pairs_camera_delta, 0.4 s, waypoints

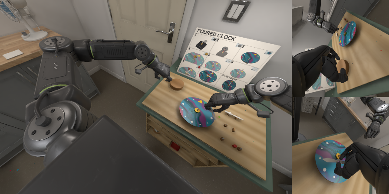R 315 65 474, -5 61 79, -95 -27 15, 4, tips 15 26 91, 15 49 91, 6 37 54, -8 35 48, -18 35 44. L 96 -96 544, 19 35 92, -89 -32 31, 18, tips 14 -18 90, 14 -61 91, 5 -37 62, -8 -34 55, -18 -33 50. Base. Camera 503, 0 -59 -80

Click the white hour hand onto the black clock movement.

R: position x=-37 y=-10 z=+15 rotation rx=+1.8 ry=-20.7 rz=-26.5 grip=-4 thumb thumb_x=+0 thumb_y=+4 thumb_z=-2 index index_x=+1 index_y=-3 index_z=-2 middle middle_x=+0 middle_y=+0 middle_z=+0 ring ring_x=+0 ring_y=+0 ring_z=+0 little little_x=+0 little_y=+0 little_z=+0 | L: position x=+0 y=+0 z=+0 rotation rx=-0.1 ry=+0.0 rz=+0.0 grip=-1 thumb thumb_x=+0 thumb_y=+0 thumb_z=+0 index index_x=+0 index_y=+0 index_z=+0 middle middle_x=+1 middle_y=+0 middle_z=+0 ring ring_x=+0 ring_y=+1 ring_z=+0 little little_x=+1 little_y=+0 little_z=+0 | base forward=+0 left=+0 turn_left=+0.0
